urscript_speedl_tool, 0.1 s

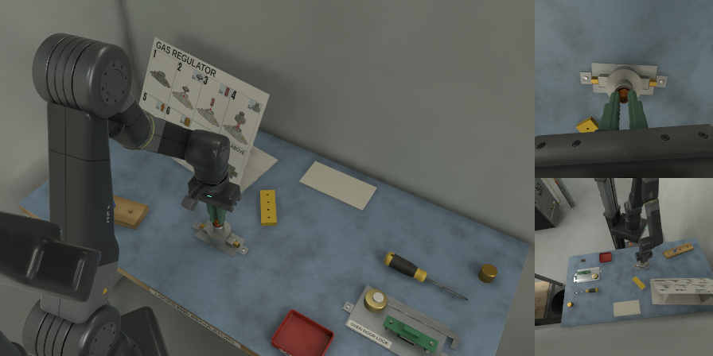R -121 925 725, 0 100 0, -91 0 42, 11. Base. Camera 1010, 0 73 68, 100 0 0

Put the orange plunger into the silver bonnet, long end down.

speedl(in_tool([0.000, 0.000, 0.000, 0.00, 0.00, 0.00]), a=5)
rq_move(200)
set_base([0.000, 0.000, 0.00])
